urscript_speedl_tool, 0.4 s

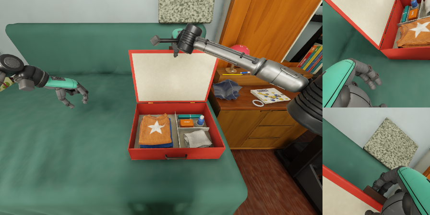R 64 200 606, -1 81 59, -1 -59 81, 29, tips 15 25 125, 24 69 125, 6 69 125, -10 40 66, -22 39 60. L -360 353 412, 0 100 1, -73 1 -69, 34, tips 15 -23 125, 24 -71 125, 7 -72 126, -10 -40 66, -22 -39 59. Base. Head 0 27. Camera 622, 0 68 73, 100 0 0

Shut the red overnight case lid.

speedl(in_tool([-0.002, -0.056, -0.042, -0.05, 0.00, 0.00]), a=5) # right
rq_move(178) # right
set_thumb([0.000, 0.000, 0.000]) # right
set_index([0.000, 0.000, 0.000]) # right
set_middle([0.000, 0.000, 0.000]) # right
set_ring([0.000, 0.000, 0.000]) # right
set_little([0.000, 0.000, 0.000]) # right
speedl(in_tool([0.000, 0.000, 0.000, 0.00, 0.00, 0.00]), a=5) # left
rq_move(166) # left
set_thumb([0.000, 0.000, 0.000]) # left
set_index([0.000, 0.000, 0.000]) # left
set_middle([0.000, 0.000, 0.000]) # left
set_ring([0.000, 0.000, 0.000]) # left
set_little([0.000, 0.000, 0.000]) # left
set_base([0.000, 0.000, 0.000])
set_head([0.00, 0.00])
